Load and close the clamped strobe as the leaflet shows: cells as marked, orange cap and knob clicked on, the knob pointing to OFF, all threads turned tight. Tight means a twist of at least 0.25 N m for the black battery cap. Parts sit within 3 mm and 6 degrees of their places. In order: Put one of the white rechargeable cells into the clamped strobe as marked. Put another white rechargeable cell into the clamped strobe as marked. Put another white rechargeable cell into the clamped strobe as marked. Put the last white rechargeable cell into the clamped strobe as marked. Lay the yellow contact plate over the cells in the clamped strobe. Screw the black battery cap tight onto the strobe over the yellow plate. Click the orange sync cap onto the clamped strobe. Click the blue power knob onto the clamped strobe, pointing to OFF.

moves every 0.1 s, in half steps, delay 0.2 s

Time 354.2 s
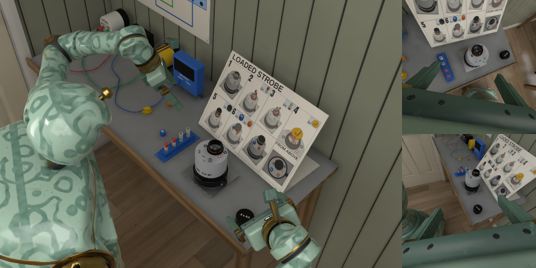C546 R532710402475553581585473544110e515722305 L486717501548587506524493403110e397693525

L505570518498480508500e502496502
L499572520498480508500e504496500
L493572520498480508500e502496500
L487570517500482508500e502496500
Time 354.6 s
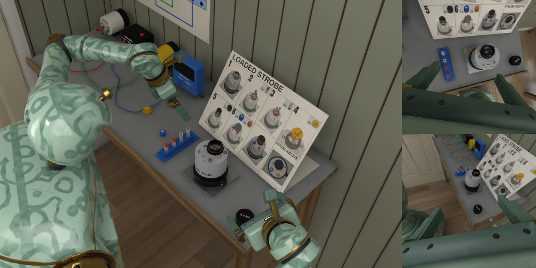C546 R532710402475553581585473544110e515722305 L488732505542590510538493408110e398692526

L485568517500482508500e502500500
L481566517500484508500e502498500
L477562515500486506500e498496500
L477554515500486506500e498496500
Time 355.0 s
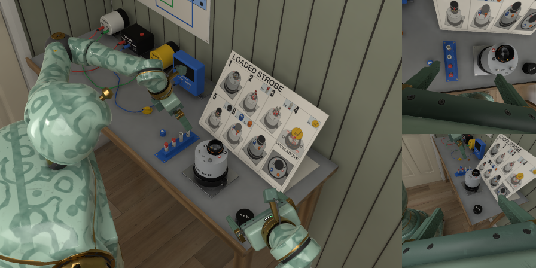C546 R532710402475553581585473544110e515722305 L485747510534593515551495414110e398692526

L475550513500488506500e498498500
L475546511502490506500
L478540509502490504500
L482532507500492504500e500500500
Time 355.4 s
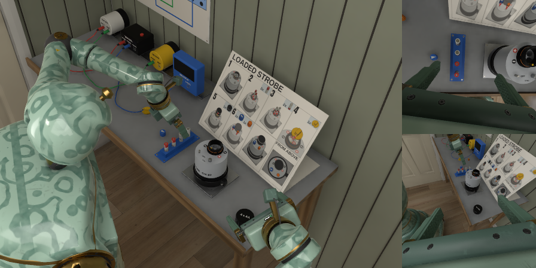C546 R532710402475553581585473544110e515722305 L480759513529594518559498419110e398691526

L484526507500494502500e500494500
L486518505500496502500
L490512502
L494508500500498502500
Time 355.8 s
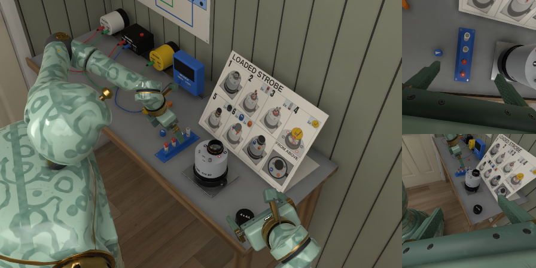C546 R532710402475553581585473544110e515722305 L476766515526594520563499422110e397691525

L498502500
hold
L500498500
hold
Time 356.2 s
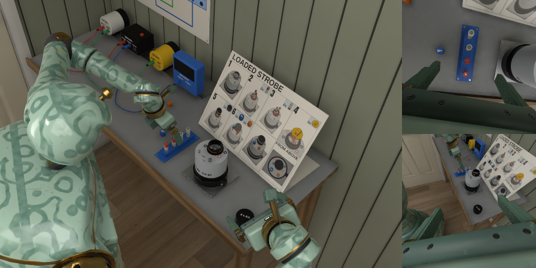C546 R532710402475553581585473544110e515722305 L475767515524595520564500423110e397691526

L498502498500500500460
L492514496500500500460
L488526493502500500460
L488542493502500500460
L490548494
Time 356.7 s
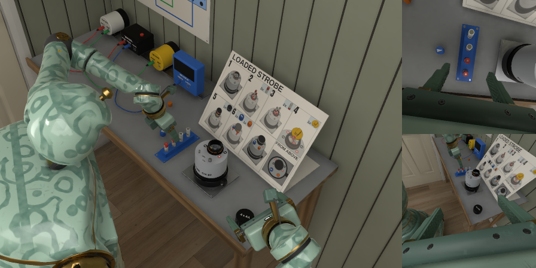C546 R532710402475553581585473544110e515722305 L475769514524595521564500423070e397692525

L494544496
L498532498
L500516500
hold
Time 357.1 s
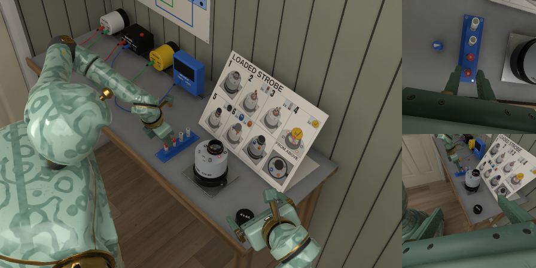C546 R532710402475553581585473544110e515722305 L473779513524595521564501423030e400694526

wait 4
L498498500
hold
L500498500
hold
hold
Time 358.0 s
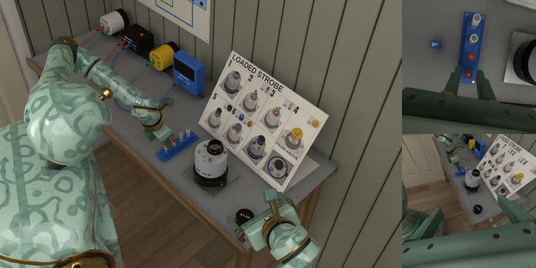C546 R532710402475553581585473544110e515722305 L473780513524595521564501423030e400695526

L498498500500500500476
hold
hold
L500500498
L500494498
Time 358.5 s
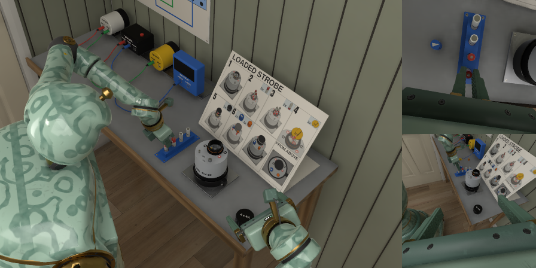C546 R532710402475553581585473544110e515722305 L473780514524595521564501423012e400694526

L500480500
L500462500
L500442498
L510428492500504500500
L531424481500508502500
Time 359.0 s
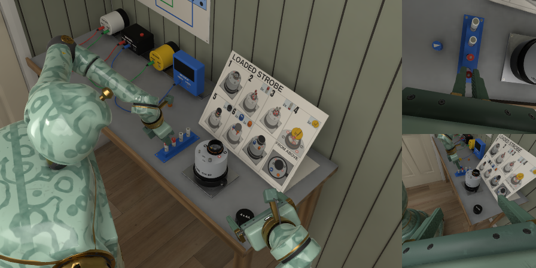C546 R532710402475553581585473544110e515722305 L473774513524595521564501423012e397693525

L553424471500510502500e548482508
L568426463500510500500
L576430460500512500500
L578436458500512500500
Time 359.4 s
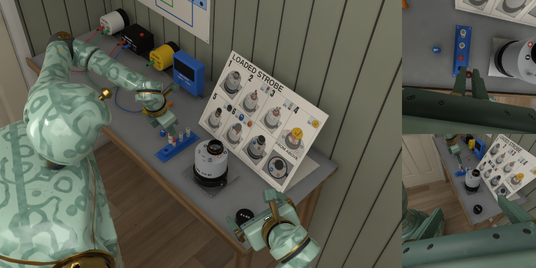C546 R532710402475553581585473544110e515722305 L481758509525595520560501420012e405689526

L582440456500512498500
L584448454500512498500
L582460456500512500500
L574476459500510500500
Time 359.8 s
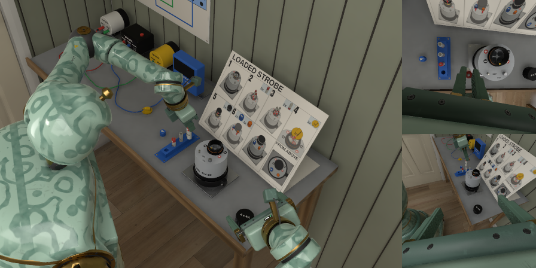C546 R532710402475553581585473544110e515722305 L498745500527595518553501415012e424685525

L560498467498508498500
L535518480
L514526491500504498500
L504518496
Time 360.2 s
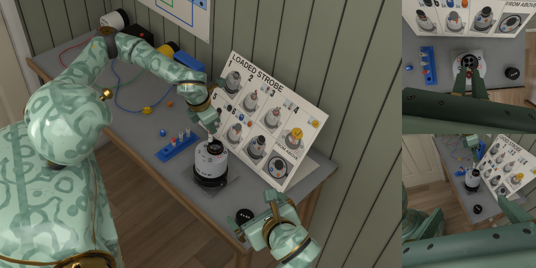C546 R532710402475553581585473544110e515722305 L513742492528595515547500412012e437685521

hold
hold
L498498502
hold
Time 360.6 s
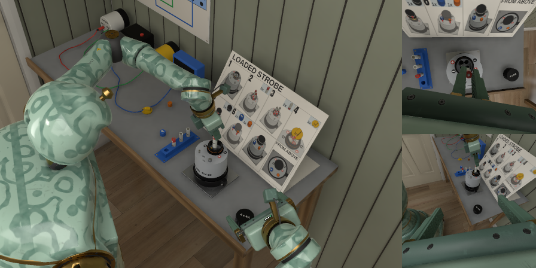C546 R532710402475553581585473544110e515722305 L514745491529595515546500411012e438686521

L502498498502500502500
L504500498504500502500
L504504498
L500510500502500500500
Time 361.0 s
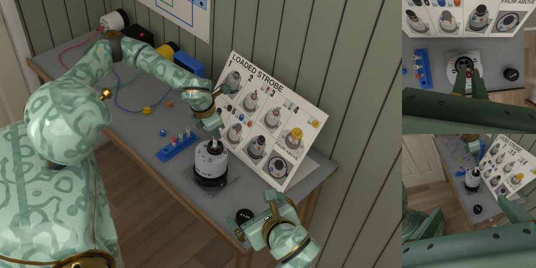C546 R532710402475553581585473544110e515722305 L515745491528595516546502411012e439685521

L498518500
L498524498
L498524498
L498522500
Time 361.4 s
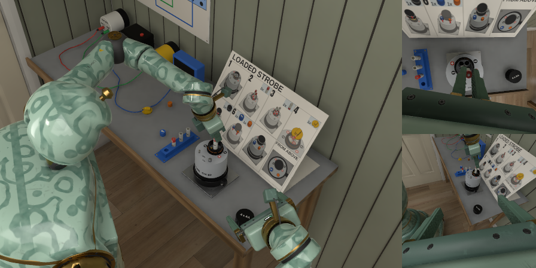C546 R532710402475553581585473544110e515722305 L515748491528595517546503411012e440687520

L500520500
L500520500
L500522500
L498518500
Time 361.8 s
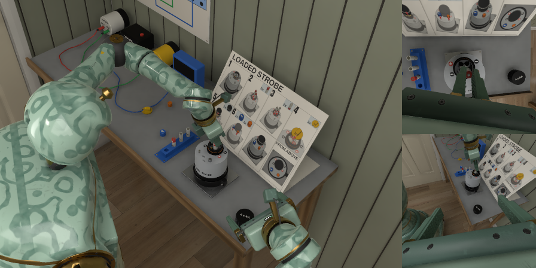C546 R532710402475553581585473544110e515722305 L515753491528595517546503411012e440690520

L498510500
hold
hold
L500498500500498500518
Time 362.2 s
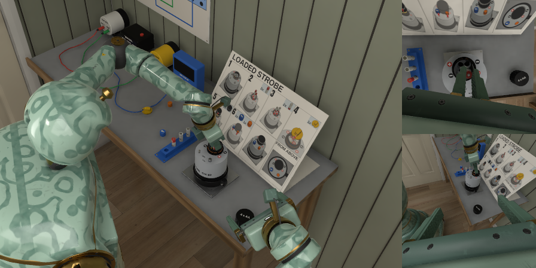C546 R532710402475553581585473544110e515722305 L515756491528594517545503411012e440691520

hold
L500498500500500500500
hold
hold
L498496500
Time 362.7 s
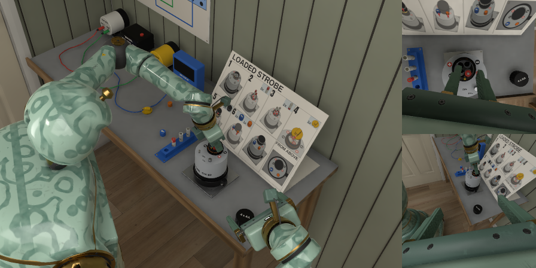C546 R532710402475553581585473544110e515722305 L515756491528595518546503411030e440691520

L498494500
L492482504500498500500
L481470513500496500500
L463476528500494500500
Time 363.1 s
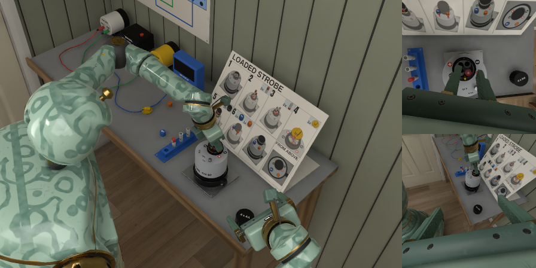C546 R532710402475553581585473544110e515722305 L515755491527595518546503411030e440690520

L444496543500492500500
L431520553500490500500e423504520
L425536559498488500500e413508518
L425544559498488500500e415510512
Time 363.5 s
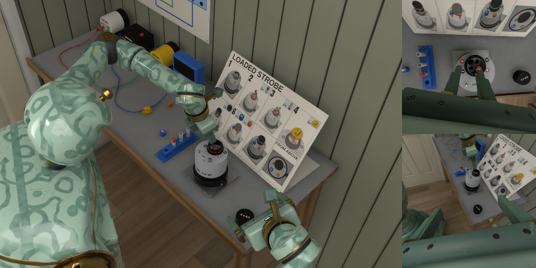C546 R532710402474553581585473544110e515722305 L506752498527595519551503414030e427689524

L427552557500488500500
L431556553500488500500
L436560549500488498500
L446558541500490498500
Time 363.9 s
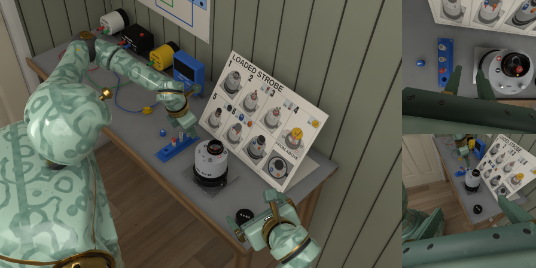C546 R532710402475553581585473544110e515722305 L490763511525595520558502418030e410692526

L458556532500492500500
L475550519500494500500
L490542508500496500500
L496526500
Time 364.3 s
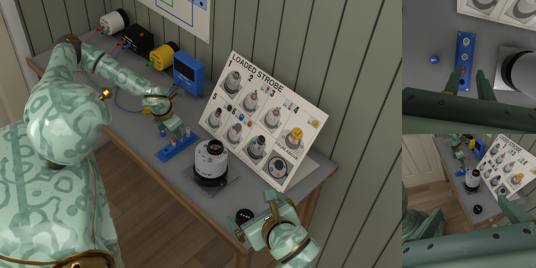C546 R532710402475553581585473544110e515722305 L480775519524595522563501422030e403694526

L498510500
hold
hold
L500498500500500500476
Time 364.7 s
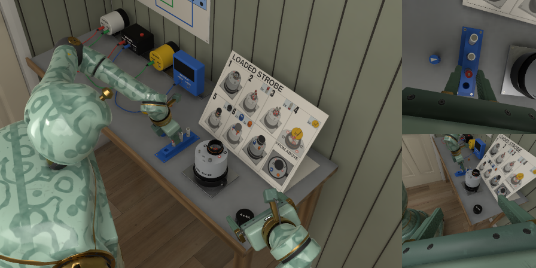C546 R532710402475553581585473544110e515722305 L479780519524594522564501423030e404695526

hold
hold
hold
hold
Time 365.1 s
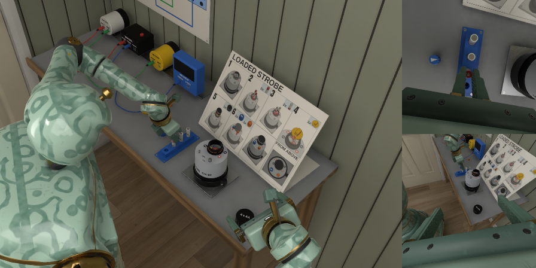C546 R532710402475553581585473544110e515722305 L479780519524595522564501423012e404695526

L500488498
L500472498
L500454500
L500440500
L510428492500504500500
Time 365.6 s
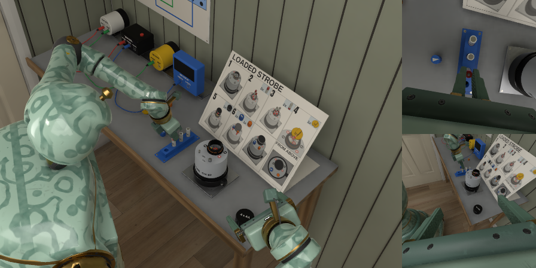C546 R532710402475553581585473544110e515722305 L479774519524594522564501423012e402694526

L527420481500508500500
L545422470500510502500
L560428461500510502500e562480505
L570436457502510500500
